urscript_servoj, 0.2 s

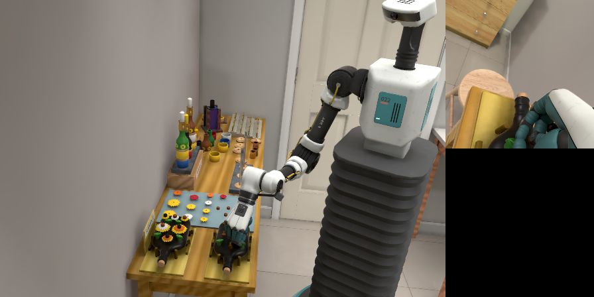R joints 3 16 100 18 -65 -3, 463 -304 71, 0 0 -100, 99 10 0, 0, tips 17 40 107, 19 52 109, 6 43 74, -10 40 66, -21 38 60. Torso joints 426. Base. Camera 1440 233 977, -75 -48 -45, -55 83 4
servoj([0.0497, 0.2754, 1.7451, 0.3125, -1.1418, -0.0573])
rq_move(255)
set_thumb([0.017, 0.040, 0.107])
set_index([0.019, 0.052, 0.109])
set_middle([0.006, 0.043, 0.074])
set_ring([-0.010, 0.040, 0.066])
set_little([-0.021, 0.038, 0.060])
set_torso([0.426])
set_base([0.000, 0.000, 0.0000])

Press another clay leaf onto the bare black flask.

servoj([0.0483, 0.2732, 1.7361, 0.3118, -1.1322, -0.0609])
rq_move(254)
set_thumb([0.018, 0.042, 0.105])
set_index([0.020, 0.048, 0.107])
set_middle([0.006, 0.043, 0.071])
set_ring([-0.010, 0.040, 0.063])
set_little([-0.021, 0.039, 0.058])
